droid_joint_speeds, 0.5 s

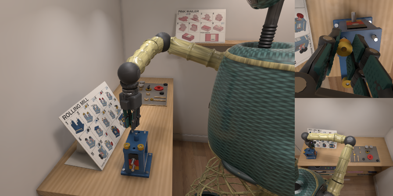R joints 104 -1 87 108 102 83 -166, 457 289 194, 0 0 -100, -100 -8 0, 21. Torso joints 656. Base. Camera 43 771 624, 51 -74 -44, -83 -56 -1

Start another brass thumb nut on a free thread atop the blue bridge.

[-0.01, 0.00, -0.02, 0.00, -0.02, -0.01, 0.00, 0.89, 0.000, 0.000, 0.000, 0.000]
